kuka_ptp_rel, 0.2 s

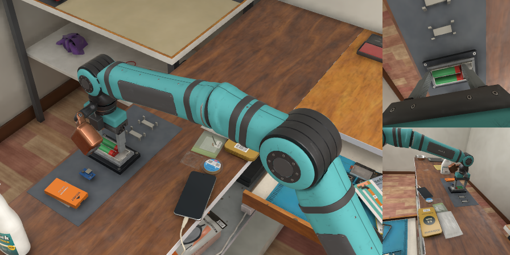R joints -29 32 72 0 76 -93, 853 435 801, 0 0 -100, -85 -52 0, 74. Camera -148 598 1772, 68 -27 -68, -38 -92 -1

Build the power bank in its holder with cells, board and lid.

GRIP(80.8)
